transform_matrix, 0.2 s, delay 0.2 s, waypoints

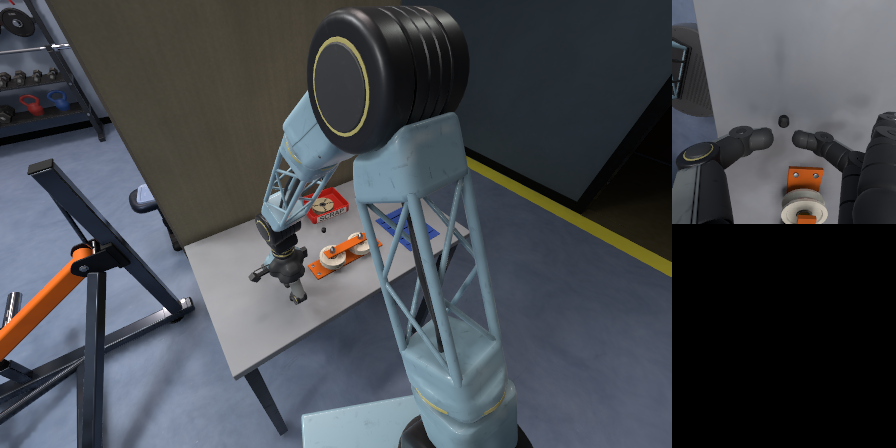R 528 251 48, -1 0 -100, 90 43 0, 22, tips 0 -25 157, 30 121 160, 0 20 159, -30 124 158. Camera 22 191 789, 72 -11 -69, -15 -99 0
matrix: -0.427 0.904 -0.006 0.528 0.904 0.427 0.002 0.251 0.005 -0.005 -1.000 0.048; gripper: 0.022; thumb: 0.000 -0.025 0.157; index: 0.030 0.121 0.160; middle: 0.000 0.020 0.159; ring: -0.030 0.124 0.158

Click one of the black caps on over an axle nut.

matrix: -0.426 0.904 -0.006 0.528 0.904 0.427 0.002 0.251 0.005 -0.005 -1.000 0.044; gripper: 0.026; thumb: 0.000 -0.026 0.158; index: 0.030 0.125 0.157; middle: 0.000 0.023 0.160; ring: -0.030 0.125 0.156
